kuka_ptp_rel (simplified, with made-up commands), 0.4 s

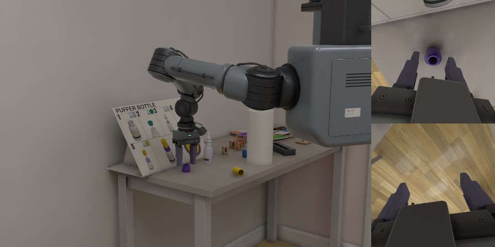R joints -24 145 22 83 -83 50 109, 483 -437 360, 0 0 -100, 0 -100 0, 94. L joints 104 37 -121 87 -68 12 149, 548 278 38, 0 0 -100, 18 -98 0, 49. Torso joints 467. Base. Camera -1174 918 510, 92 -34 -17, -35 -94 0

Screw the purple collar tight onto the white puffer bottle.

L: PTP_REL {A1 -2.58, A2 -0.51, A3 -0.21, A4 -1.43, A5 1.77, A6 -1.31, A7 -0.48}
